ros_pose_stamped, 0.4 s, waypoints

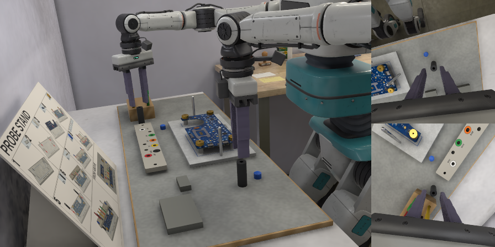R 603 -219 94, 0 0 -100, 87 50 0, 40. L 374 280 107, 0 -1 -100, 1 100 -1, 40. Base. Camera 550 1031 461, -7 -93 -35, -99 11 -9
right_pose: {position: {x: 0.6030, y: -0.2187, z: 0.0940}, orientation: {x: -0.501, y: -0.865, z: -0.001, w: 0.001}}
right_gripper: {position: 0.0403}
left_pose: {position: {x: 0.3736, y: 0.2801, z: 0.1066}, orientation: {x: 0.004, y: 1.000, z: -0.003, w: 0.000}}
left_gripper: {position: 0.0397}
base: {forward: 0.0000, left: 0.0000, turn_left: 0.000}

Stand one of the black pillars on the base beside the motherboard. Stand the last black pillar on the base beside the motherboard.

right_pose: {position: {x: 0.6031, y: -0.2183, z: 0.0940}, orientation: {x: -0.502, y: -0.865, z: 0.001, w: 0.000}}
left_pose: {position: {x: 0.3735, y: 0.2814, z: 0.0946}, orientation: {x: -0.001, y: 1.000, z: 0.002, w: 0.002}}
